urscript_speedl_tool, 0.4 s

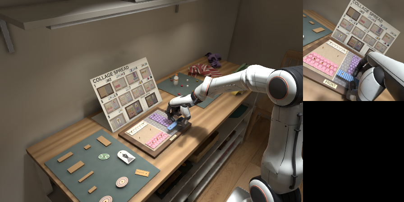R 149 735 922, -4 100 -6, -73 1 68, 6, tips 25 47 155, 26 84 157, 9 64 89, -15 60 80, -31 59 72. Base. Camera 790, 1 54 84, 100 -3 0

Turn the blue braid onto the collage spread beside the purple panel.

speedl(in_tool([-0.021, -0.003, 0.034, 0.00, 0.00, -0.06]), a=5)
rq_move(255)
set_thumb([0.000, 0.000, 0.000])
set_index([0.000, 0.000, 0.000])
set_middle([0.000, 0.000, 0.000])
set_ring([0.000, 0.000, 0.000])
set_little([0.000, 0.000, 0.000])
set_base([0.000, 0.000, 0.000])
